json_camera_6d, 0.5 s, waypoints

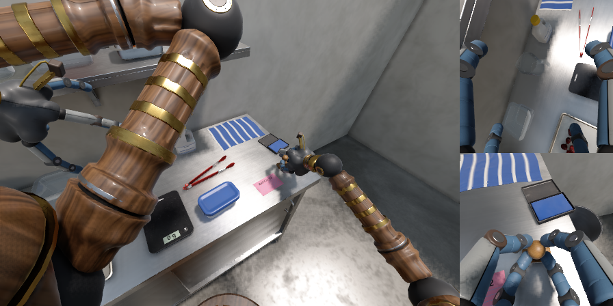R 273 24 905, -22 -7 97, 81 55 22, 26, tips 0 -22 178, 22 0 179, 0 24 178, -23 0 178. L -390 -67 483, 7 11 99, 100 2 -7, 195, tips 0 110 179, 110 0 179, 0 -110 179, -110 0 179. Camera 725, 0 -70 -71
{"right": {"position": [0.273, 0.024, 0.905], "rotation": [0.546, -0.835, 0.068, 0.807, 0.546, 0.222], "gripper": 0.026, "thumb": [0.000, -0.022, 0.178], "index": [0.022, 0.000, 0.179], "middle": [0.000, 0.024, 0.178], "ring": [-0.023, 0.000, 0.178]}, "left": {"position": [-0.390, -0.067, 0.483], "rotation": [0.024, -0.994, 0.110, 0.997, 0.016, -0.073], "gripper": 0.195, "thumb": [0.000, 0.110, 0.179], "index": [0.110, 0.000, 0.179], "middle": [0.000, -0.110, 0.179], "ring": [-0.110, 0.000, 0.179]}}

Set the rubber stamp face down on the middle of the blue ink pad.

{"right": {"position": [0.273, 0.002, 0.892], "rotation": [0.528, -0.846, 0.075, 0.816, 0.530, 0.232], "gripper": 0.011, "thumb": [0.000, -0.007, 0.170], "index": [0.001, 0.000, 0.166], "middle": [0.000, 0.002, 0.166], "ring": [-0.003, 0.000, 0.166]}, "left": {"position": [-0.390, -0.067, 0.483], "rotation": [0.024, -0.994, 0.109, 0.997, 0.016, -0.074], "gripper": 0.195, "thumb": [0.000, 0.110, 0.179], "index": [0.110, 0.000, 0.179], "middle": [0.000, -0.110, 0.179], "ring": [-0.110, 0.000, 0.179]}}
